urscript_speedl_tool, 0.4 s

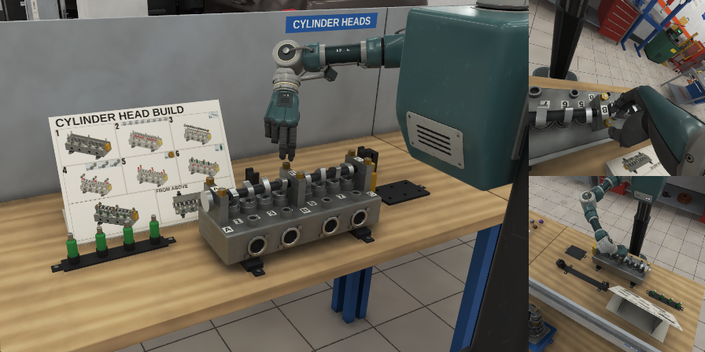R 66 439 1102, -1 100 0, -11 0 -99, 23, tips 12 28 124, 25 67 126, 6 65 125, -10 40 58, -22 40 53. Base. Camera 640, 1 42 91, 100 -3 0

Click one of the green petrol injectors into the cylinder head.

speedl(in_tool([-0.001, 0.001, -0.035, 0.00, 0.00, 0.00]), a=5)
rq_move(176)
set_thumb([0.002, 0.000, 0.000])
set_index([0.000, 0.000, 0.000])
set_middle([0.000, 0.000, 0.000])
set_ring([0.000, 0.001, 0.007])
set_little([-0.001, 0.000, 0.006])
set_base([0.000, 0.000, 0.002])
